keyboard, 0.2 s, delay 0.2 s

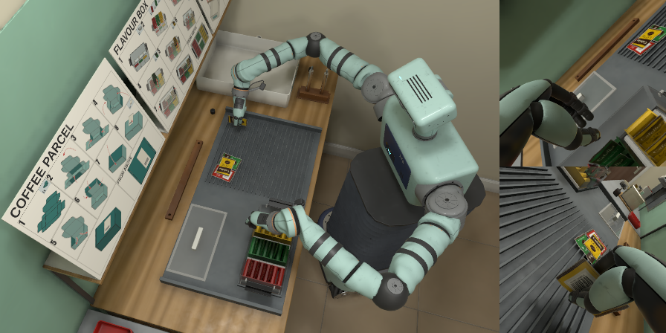R -8 1275 981, -2 100 0, -21 0 -98, 0, tips 12 33 104, 15 44 105, 4 44 105. L 60 1181 513, 2 99 10, 95 2 -32, 12, tips 13 -27 105, 18 -51 105, 3 -52 105. Base. Camera 1343, 2 85 52, 100 -2 0

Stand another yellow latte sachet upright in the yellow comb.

R> d34 r29 s37 q12 j5 L> d15 r25 w43 i12 e6 l3 z9
